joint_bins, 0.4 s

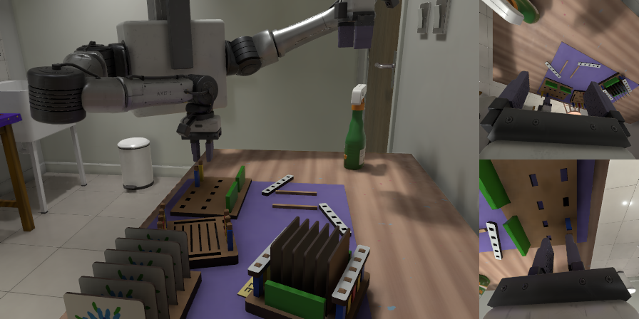R joints 86 20 -97 131 82 -86 142, 315 -20 107, 0 0 -100, -52 -85 0, 24. L joints 131 60 -107 105 114 -103 -63, 450 340 379, 0 0 -100, 95 -31 0, 94. Torso joints 366. Base. Camera 1218 -311 413, -87 38 -32, 41 91 -3

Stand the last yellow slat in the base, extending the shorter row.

123 114 123 144 119 125 167 64 128 128 128 128 128 128 128 255 129 128 128 128
